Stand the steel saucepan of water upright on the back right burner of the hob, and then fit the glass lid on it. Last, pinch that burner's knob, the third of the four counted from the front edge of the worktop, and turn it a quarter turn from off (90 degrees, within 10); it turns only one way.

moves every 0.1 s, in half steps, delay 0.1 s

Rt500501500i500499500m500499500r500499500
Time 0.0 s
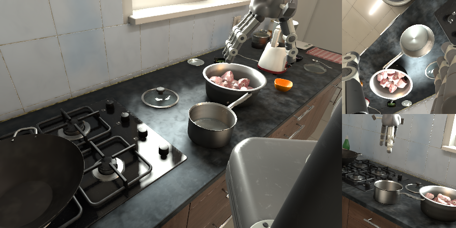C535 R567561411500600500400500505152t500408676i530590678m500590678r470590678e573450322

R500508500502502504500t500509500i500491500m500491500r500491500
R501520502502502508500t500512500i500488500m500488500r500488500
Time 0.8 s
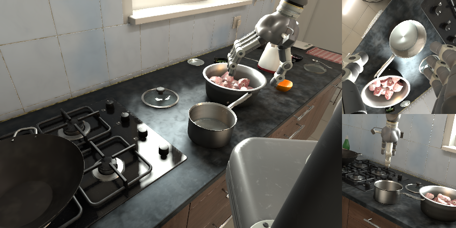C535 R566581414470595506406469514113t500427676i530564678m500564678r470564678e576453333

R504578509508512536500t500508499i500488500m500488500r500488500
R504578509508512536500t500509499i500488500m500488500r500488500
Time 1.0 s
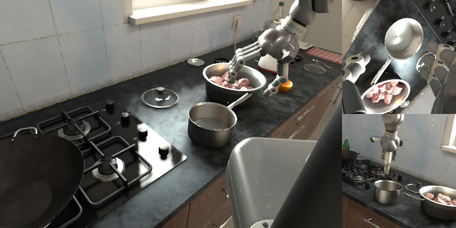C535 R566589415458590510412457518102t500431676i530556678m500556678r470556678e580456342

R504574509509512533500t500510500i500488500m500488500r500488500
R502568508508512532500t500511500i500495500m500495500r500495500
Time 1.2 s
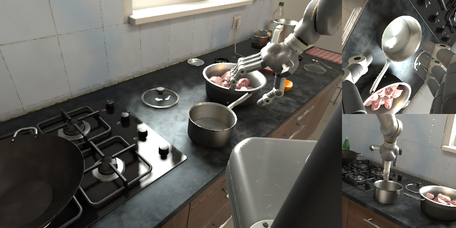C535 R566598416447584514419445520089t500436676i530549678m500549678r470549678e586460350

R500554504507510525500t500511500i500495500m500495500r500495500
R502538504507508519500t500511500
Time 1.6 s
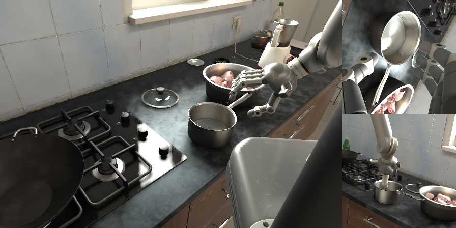C535 R566606417436574520429433522072t500449676i530545678m500545678r470545678e596467360

Rt500514499i500491499m500491499r500491499
Rt500502500i500499500m500499500r500499500
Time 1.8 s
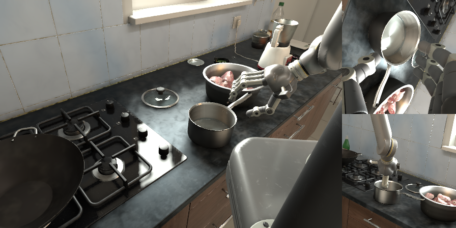C535 R566606417436574520429433522066t500453676i530542678m500542678r470542678e596467360

Rt500501500i500499500m500499500r500499500
R500510500t500504500i500496500m500496500r500496500
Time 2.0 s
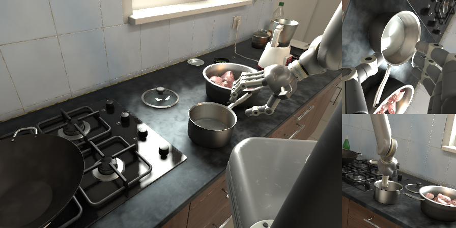C535 R566606417436574520429433522063t500455676i530541678m500541678r470541678e596467360

R498524501i500495500m500495500r500495500
R496542502t500505500i500495500m500495500r500495500
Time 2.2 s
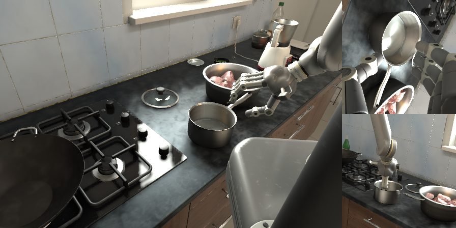C535 R566609417436574520429433522057t500458676i530537678m500537678r470537678e597469362

R495554503t500505500i500495500m500495500r500495500
R494560501t500505500i500495500m500495500r500495500
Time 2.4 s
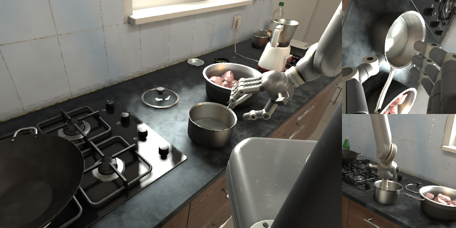C535 R565615417436574520429433522052t500460676i530535678m500535678r470535678e599473366

R494558501t500505500i500496500m500496500r500496500e529540535
R496550500t500505500i500496500m500496500r500496500e541538523
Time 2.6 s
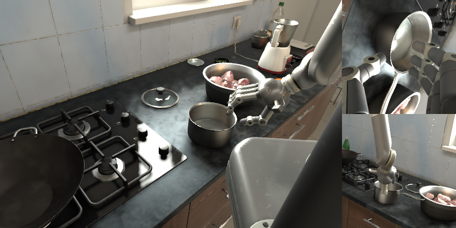C535 R564621417436574520429433522046t500463676i530532678m500532678r470532678e602477370

R498540501t500505500i500496500m500496500r500496500e545532512
R498532501t500505500i500496500m500496500r500496500e539528508
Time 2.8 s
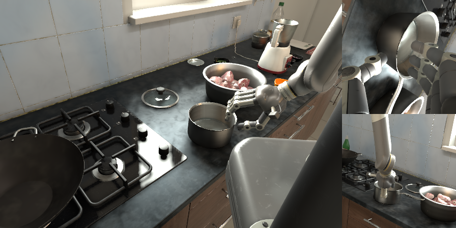C535 R564626417436574520429433522041t500465676i530530678m500530678r470530678e607481372

R498528501t500505500i500496500m500496500r500496500e532524507
R498520501t500505500i500496500m500496500r500496500e520516504
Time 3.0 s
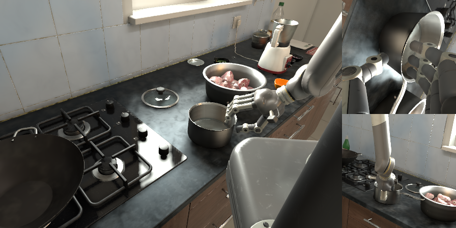C535 R564629418436574520429433522036t500468676i530527678m500527678r470527678e611484373

Rt500505500i500496500m500496500r500496500e507506501
Rt500504500i500496500m500496500r500496500
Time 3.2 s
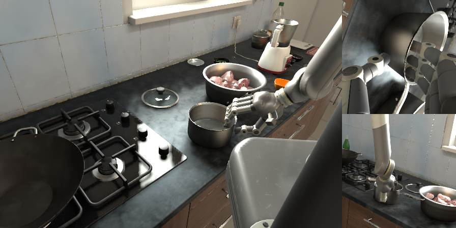C535 R564630418436574520429433522030t500471676i530525678m500525678r470525678e612485373

Rt500504500i500496500m500496500r500496500
Rt500504500i500496500m500496500r500496500
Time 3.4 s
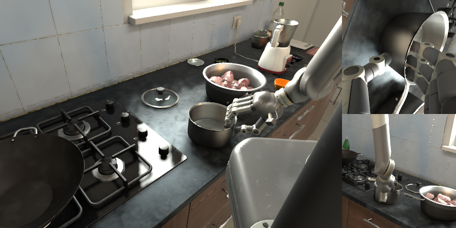C535 R564630418436574520429433522026t500473676i530523678m500523678r470523678e612485373

Rt500504500i500496500m500496500r500496500
Rt500504500i500496500m500496500r500496500
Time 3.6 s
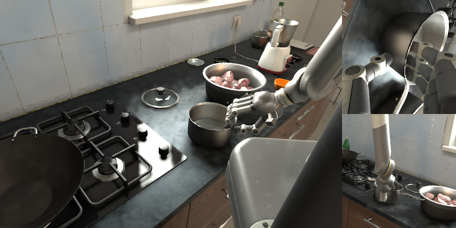C535 R564630418436574520429433522021t500476676i530520678m500520678r470520678e612485373

Rt500504500i500496500m500496500r500496500
Rt500504500i500496500m500496500r500501500
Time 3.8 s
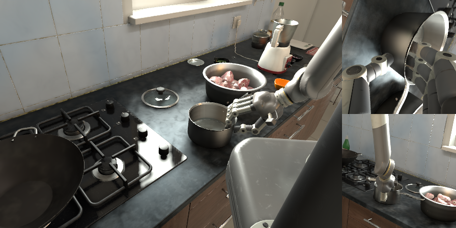C535 R564630418436574520429433522017t500478676i530518678m500518678r470519678e612485373

Rt500504500i500496500m500496500
Rt500499500i500501500m500496500
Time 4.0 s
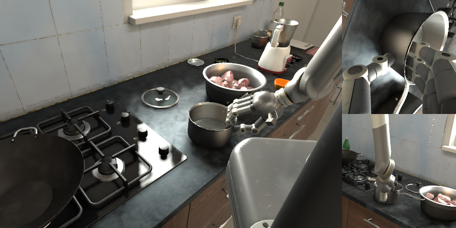C535 R564630418436574520429433522013t500479676i530517678m500516678r470520678e611485373

Ri500501500m500496500
Rm500496500
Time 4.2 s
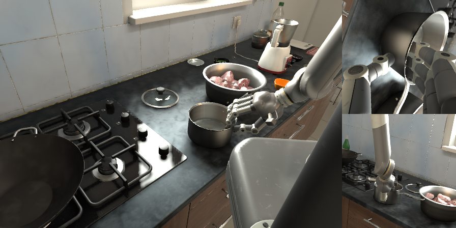C535 R564630418436574520429433522011t500478676i530518678m500513678r470521678e611485373

Rm500496500
Rm500496500
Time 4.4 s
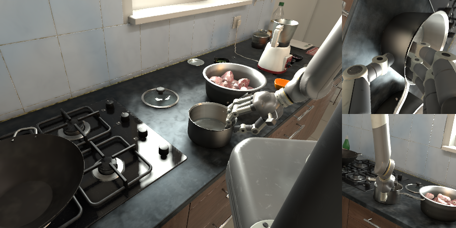C535 R564630418436574520429433522010t500478676i530518678m500511678r470521678e611485373

Rm500496500
Rt500512496i500493498m500495498r500494498
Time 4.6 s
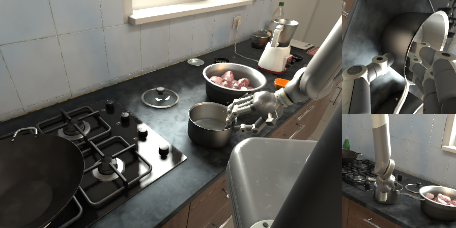C535 R564630418436574520429433522008t500478676i530518678m500509678r470521678e611485373

Rt500523490i500487495m500490495r500488496
Rt500529485i500483493m500486492r500484494
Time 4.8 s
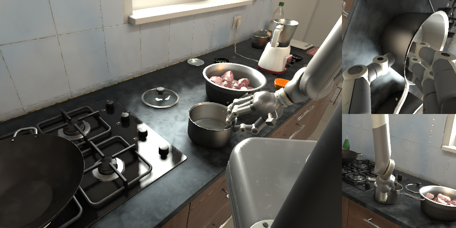C535 R564630418436574520429433522002t500483674i530516678m500508678r470518677e611485373

Rt500525487m500485492r500485494
Rt500525488i500483493m500484492r500484494
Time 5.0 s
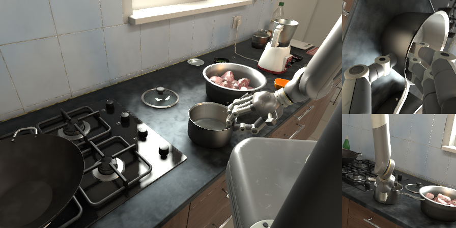C535 R564630418436575520429433522000t500485673i530515677m500508677r470518677e611485373

R496498491t500524489e512500492
R491496476e527498483
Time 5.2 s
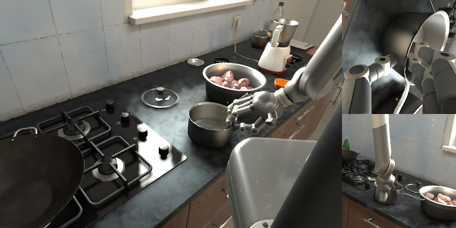C535 R564630417437575520429434522000t500485673i530515678m500508677r470517677e612485373

R484492461e535496475
R478490453e545498468
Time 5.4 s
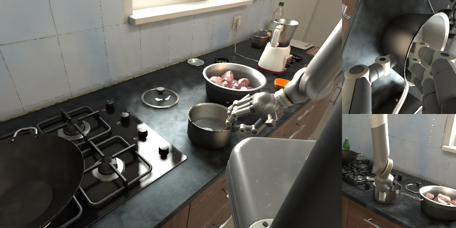C535 R562630413437575520428434523000t500484673i530516678m500508677r470516677e615484370

R476482454e540494462
R479472459e523482463
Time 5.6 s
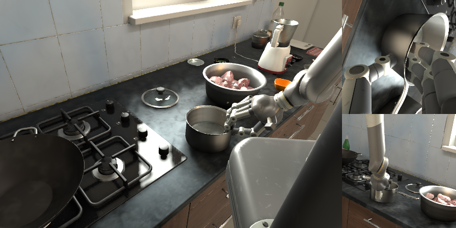C535 R560629408437575520428434523000t500484673i530516678m500508677r470516677e619483366

R485452472e507470457
R487434486i500481491e498462448
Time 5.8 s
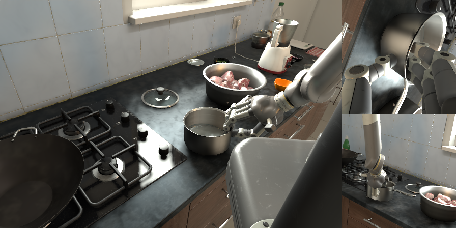C535 R558625405438576520428435523000t500484673i530516678m500508677r470517678e619480362

R479426497503496505500e491458447
R457420502503494505500e480460452
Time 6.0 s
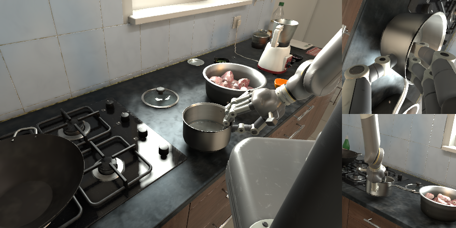C535 R556617404437576519428434522000t500484673i530516678m500508677r470517678e617474356

R432436509501492506500e473474479
R409466518501490506500e471498518
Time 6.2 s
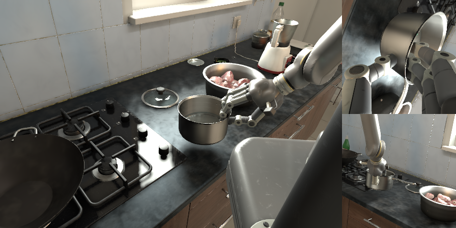C535 R549610405437575517427434520000t500484673i530516678m500508677r470517678e613470353

R396488523503486505500
R395494526503486505500
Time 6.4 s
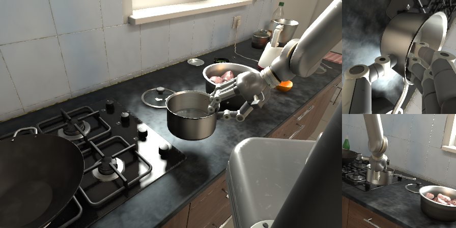C535 R537609408436575514427434517000t500484673i530516678m500508677r470517678e608470358

R396494523503486505500
R396494523503486505500
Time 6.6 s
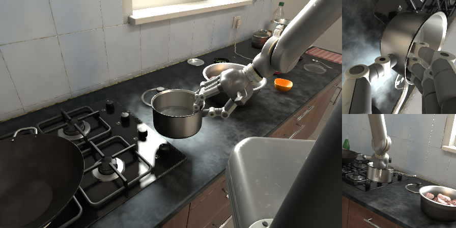C535 R525609410435575510426434513000t500484673i530516678m500508677r470517678e604472363

R396496523503486505500
R397496525503486505500e452526549
